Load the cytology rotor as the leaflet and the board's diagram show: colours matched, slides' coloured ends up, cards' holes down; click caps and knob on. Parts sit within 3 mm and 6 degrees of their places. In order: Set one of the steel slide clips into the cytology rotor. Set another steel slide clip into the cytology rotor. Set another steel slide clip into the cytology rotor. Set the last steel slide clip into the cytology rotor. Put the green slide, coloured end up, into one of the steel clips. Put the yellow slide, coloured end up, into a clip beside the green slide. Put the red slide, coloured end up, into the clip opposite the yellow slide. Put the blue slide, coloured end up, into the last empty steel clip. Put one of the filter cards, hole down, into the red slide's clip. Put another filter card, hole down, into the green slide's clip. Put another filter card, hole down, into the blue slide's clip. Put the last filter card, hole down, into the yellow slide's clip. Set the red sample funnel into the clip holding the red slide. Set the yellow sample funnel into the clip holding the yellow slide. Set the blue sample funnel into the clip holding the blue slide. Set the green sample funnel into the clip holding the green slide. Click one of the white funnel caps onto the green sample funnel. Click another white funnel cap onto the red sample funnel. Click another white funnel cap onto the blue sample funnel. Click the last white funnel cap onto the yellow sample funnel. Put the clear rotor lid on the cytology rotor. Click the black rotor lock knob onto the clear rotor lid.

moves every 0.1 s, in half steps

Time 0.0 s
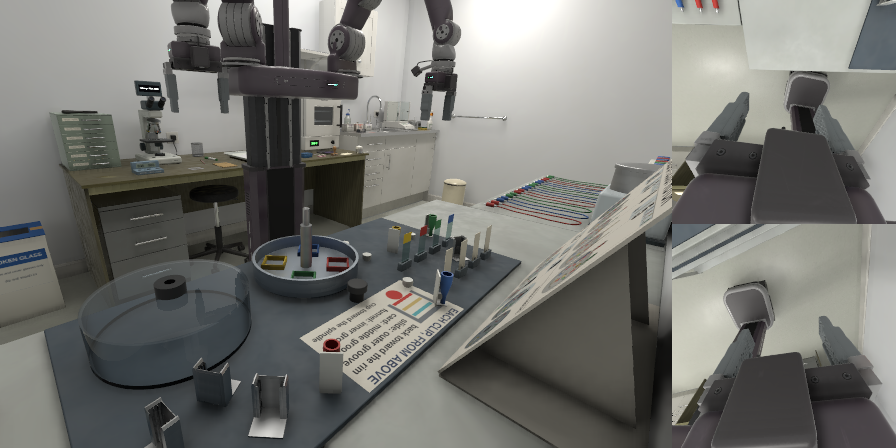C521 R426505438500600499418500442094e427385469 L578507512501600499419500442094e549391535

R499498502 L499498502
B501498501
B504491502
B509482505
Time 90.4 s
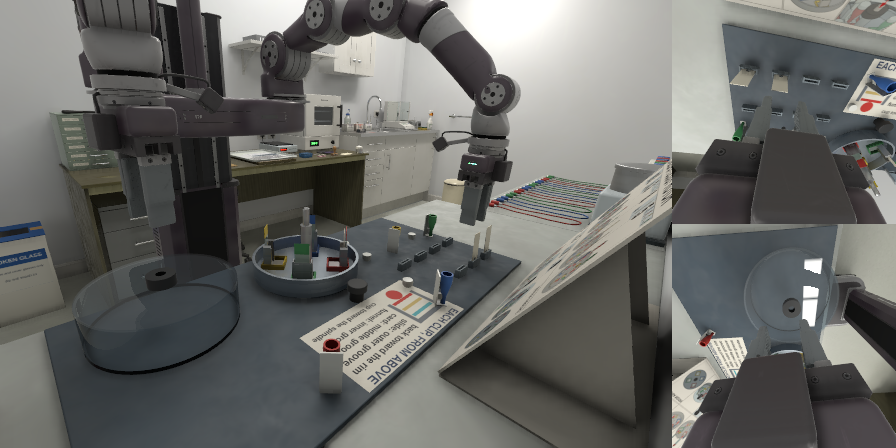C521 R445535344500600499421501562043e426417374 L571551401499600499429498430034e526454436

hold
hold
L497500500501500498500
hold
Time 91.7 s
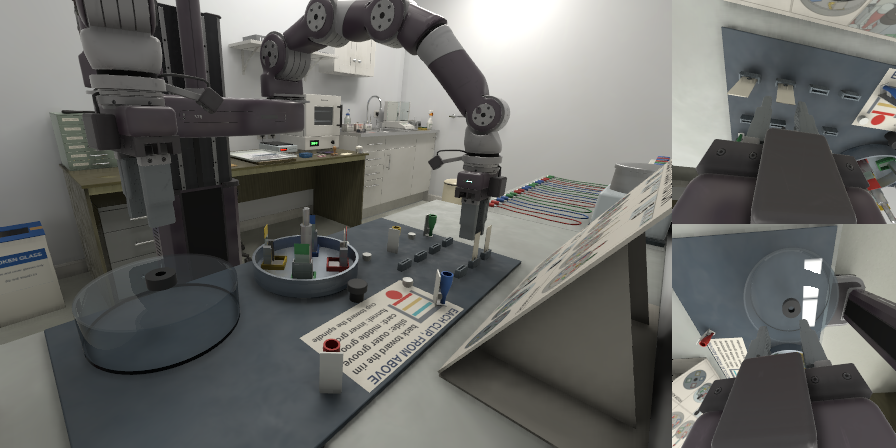C521 R445535344500600499421501562043e426417374 L572560402503600496429499429034e527458437

hold
hold
L497498500
hold
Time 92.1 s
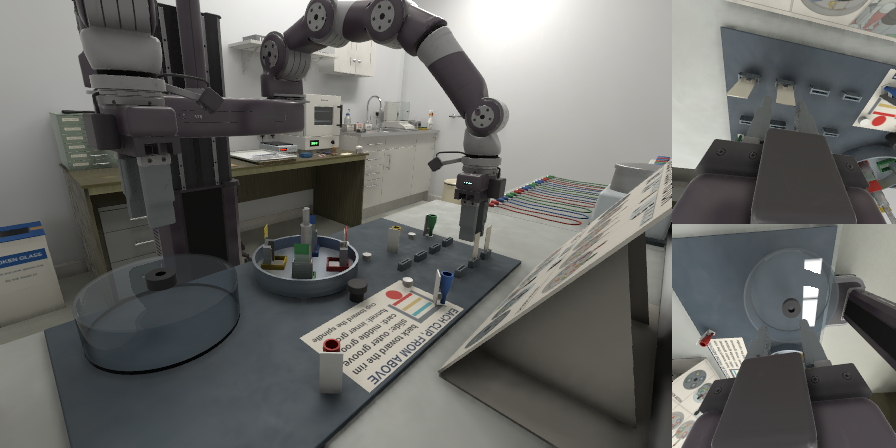C521 R445535344500600499421501562043e426417374 L572560402504600496429499429034e527458437

hold
hold
hold
L497498500500500500489
hold
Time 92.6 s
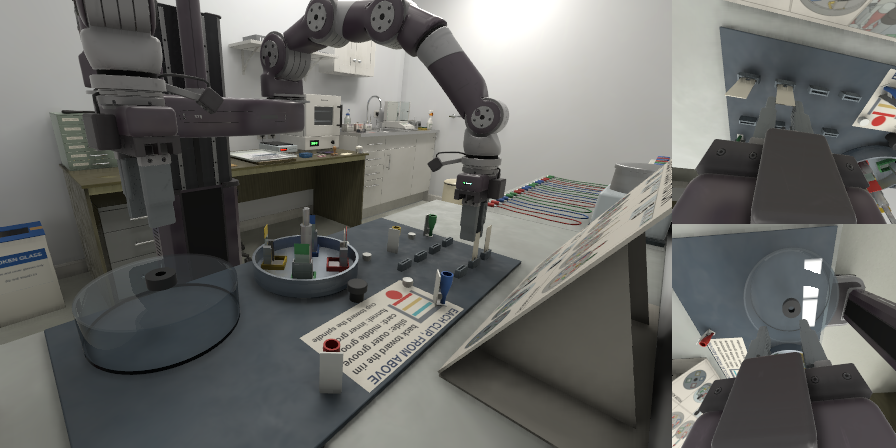C521 R445535344500600499421501562043e426417374 L572560402504600496429499429024e527458437

hold
hold
L499484502
L494460501500496500500
L472442502500478500500
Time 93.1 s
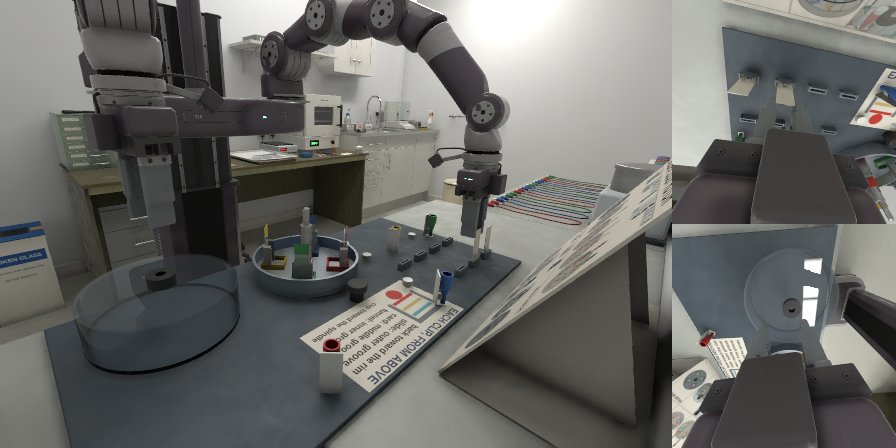C521 R445535344500600499421501562043e426417374 L571557402504600496430499429024e527455437

L434436502499448502500
L403438502499424504500
L387442500498410506500
L380446500498404506500
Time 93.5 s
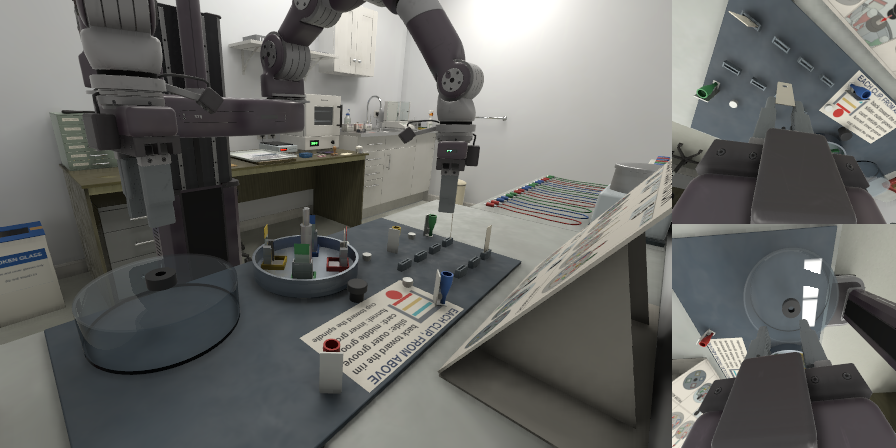C521 R444535344500600499421501562043e426417374 L554544402504600496472497404024e516437437

L377448501500402507500
L378450502501402506500
L377450503501402506500
L377450503501402506500
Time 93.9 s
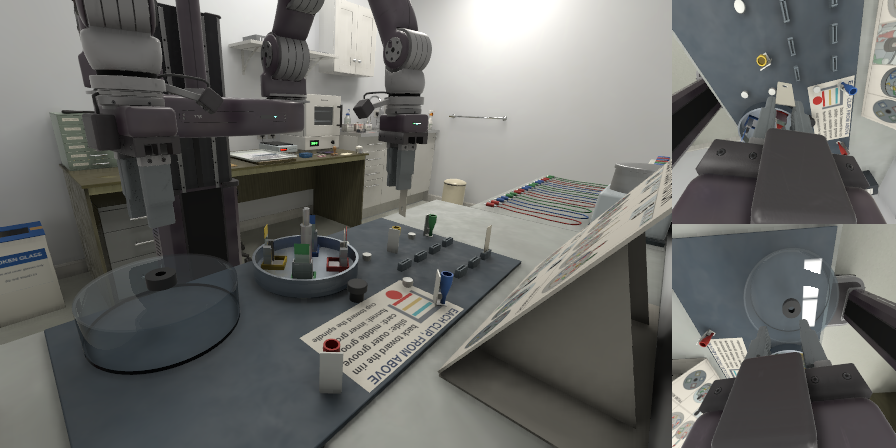C521 R445535344500600499421501562043e426417374 L529534401503600497541496409024e501422438

L378450502499402504500
L378456502499400504500
L376468502501400506500
L384500504501408506500
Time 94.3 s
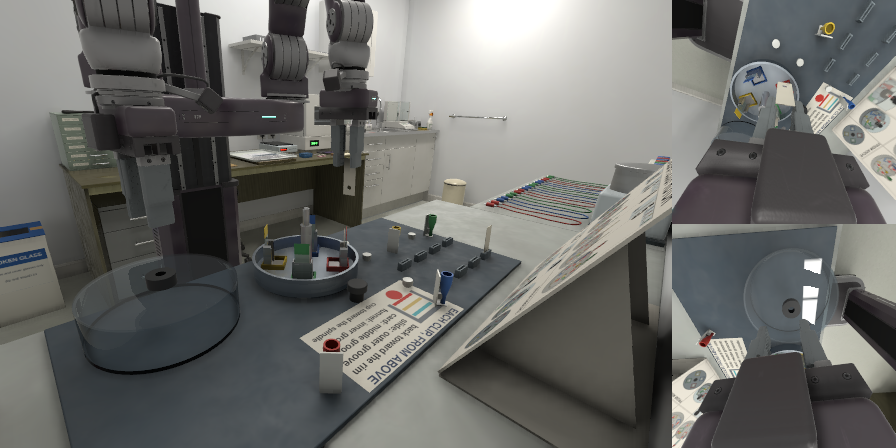C521 R444535344500600499421501562043e426417374 L503525401502600498591497459024e485412441

L404548503499422504500
L433582504500446503500
L464590502500472503500
L486568502500488503500
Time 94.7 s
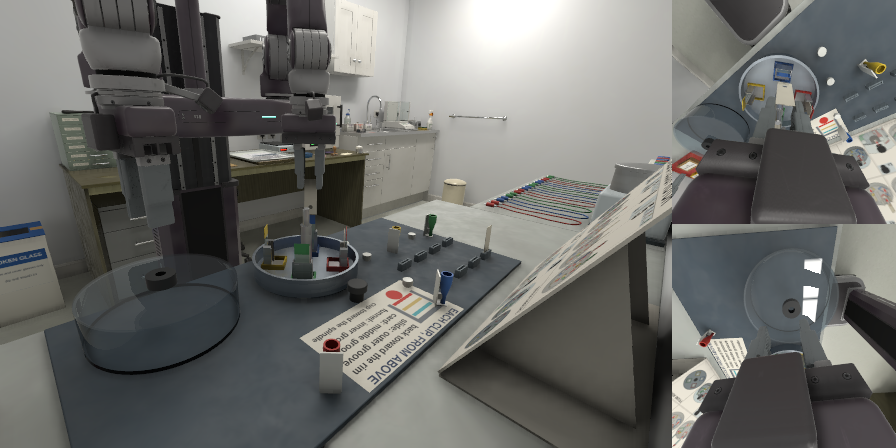C521 R444535344500600499421501562043e426417374 L488539401501600499600499498024e480420432

L495534504499496502500
hold
hold
hold
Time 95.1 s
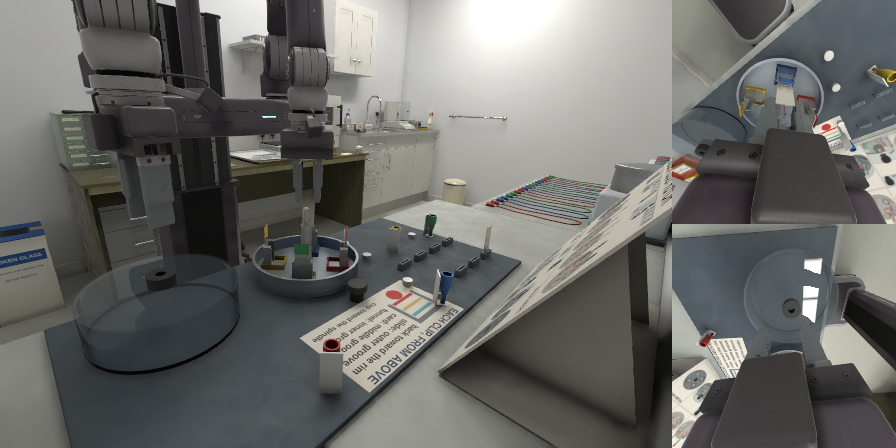C521 R444535344500600499421501562043e426417374 L488543401500600499600500500024e480423430

hold
hold
L503498502
hold
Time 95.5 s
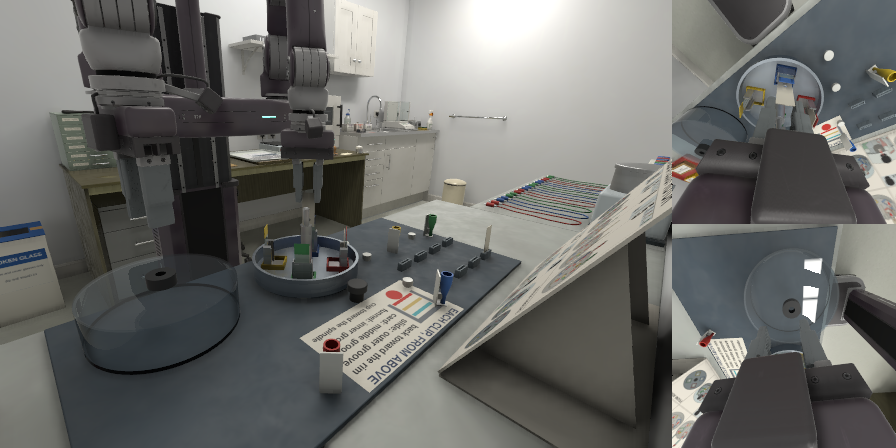C521 R444535344500600499421501562043e426417374 L488543401500600499600500500024e480423430

hold
hold
L498508506
L500514510
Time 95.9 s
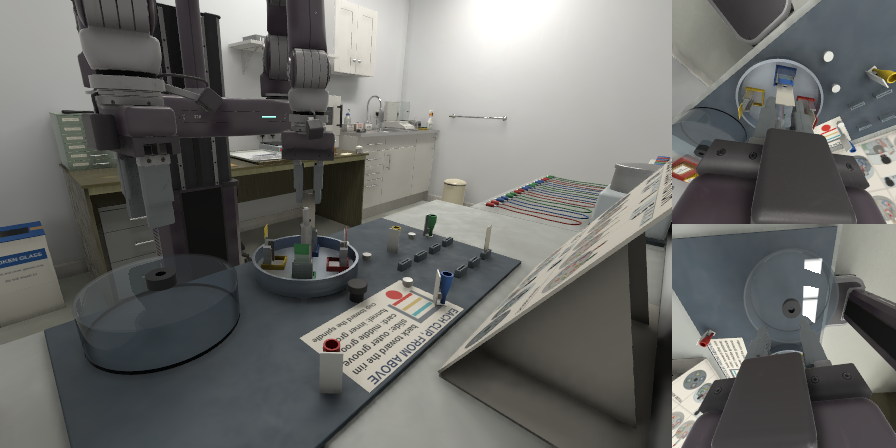C521 R444535344500600499421501562043e426417374 L488544402500600499600500500024e480423430

L500516510
L499514504
L499512502
L499510502
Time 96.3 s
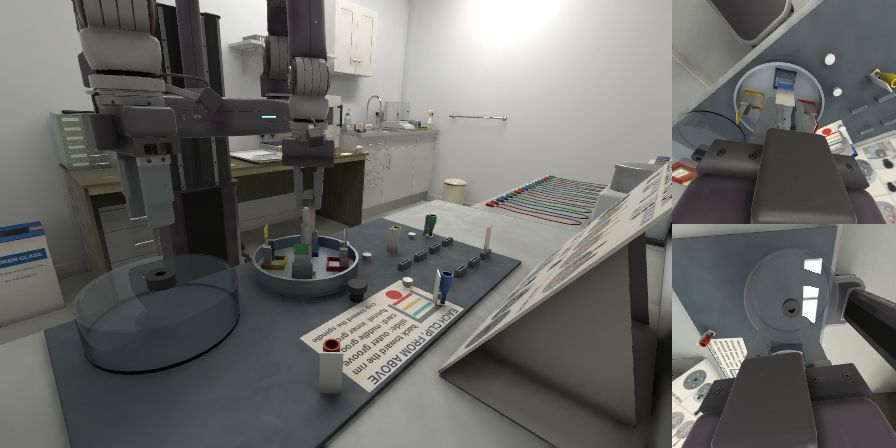C521 R444535344500600499421501562043e426417374 L488547402500600499600500500025e481425429

L499508504
hold
L502506504
hold
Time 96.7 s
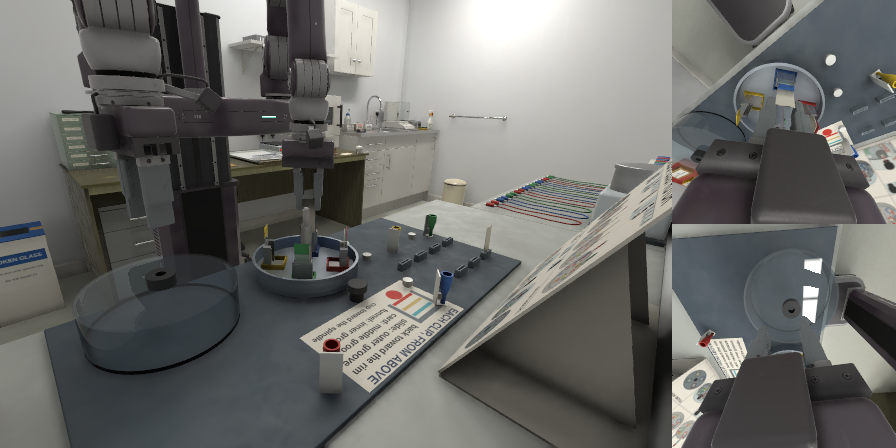C521 R444535344500600499421501562043e426417374 L488547402500600499600500500025e481426428

L500502503
L500494503
L500484503
L501476498
